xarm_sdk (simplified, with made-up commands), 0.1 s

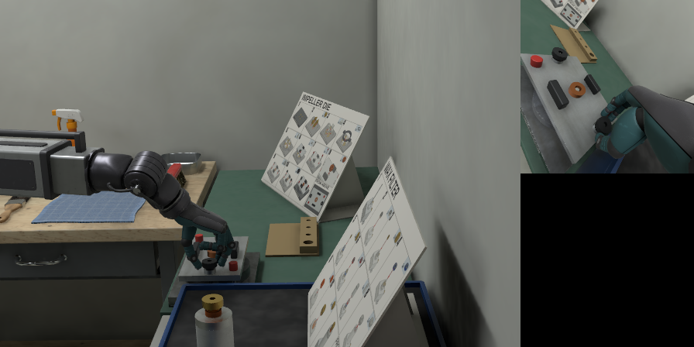R 516 -415 990, 0 -2 -100, 98 -22 1, 30, tips 15 25 122, 24 70 123, 6 71 123, -8 30 75, -18 31 67. Base. Camera -135 -1651 1573, 51 81 -28, 84 -54 -4
arm.set_servo_cartesian([515.9, -414.6, 989.9, 179.5, 1.2, 77.4])
arm.set_gripper_position(277)
arm.move_thumb(14.8, 24.9, 121.8)
arm.move_index(24.2, 69.9, 123.0)
arm.move_middle(5.9, 70.6, 123.2)
arm.move_ring(-8.4, 30.0, 74.9)
arm.move_little(-17.8, 30.9, 67.3)
base.move(0.0, 0.0, 0.0)

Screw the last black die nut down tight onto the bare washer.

arm.set_servo_cartesian([515.8, -414.7, 989.7, 179.4, 0.9, 77.3])
arm.set_gripper_position(252)
arm.move_thumb(14.8, 26.8, 121.8)
arm.move_index(24.2, 67.4, 123.0)
arm.move_middle(5.9, 67.6, 123.1)
arm.move_ring(-9.1, 30.8, 78.4)
arm.move_little(-17.8, 32.9, 70.8)
base.move(-0.1, 0.0, 0.0)
